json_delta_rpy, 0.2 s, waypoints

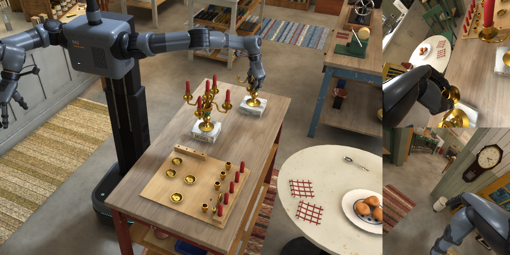R 607 -27 424, 0 0 -100, 100 0 0, 96, tips 17 -13 122, 29 106 123, 6 107 125, -18 107 121. L -220 715 240, -23 -19 -95, -63 -72 30, 21, tips 17 -27 123, 25 -65 125, 6 -65 124, -13 -40 65. Base. Camera 1337 959 1205, -73 -27 -63, -35 94 0

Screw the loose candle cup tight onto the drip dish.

{"right": {"position": {"x": -0.1, "y": 0.3, "z": 0.1}, "rotation": {"roll": 0.0, "pitch": -0.1, "yaw": 0.0}, "thumb": {"thumb_x": 0.0, "thumb_y": 0.1, "thumb_z": 0.0}}, "left": {"position": {"x": -0.7, "y": -0.5, "z": 0.0}, "rotation": {"roll": -1.4, "pitch": 0.3, "yaw": -26.7}, "grip": 0.06, "thumb": {"thumb_x": 0.9, "thumb_y": -12.3, "thumb_z": -3.1}, "index": {"index_x": -1.0, "index_y": 7.5, "index_z": -2.0}, "middle": {"middle_x": 0.0, "middle_y": 5.5, "middle_z": -2.0}, "ring": {"ring_x": 0.0, "ring_y": 0.0, "ring_z": -2.9}}}
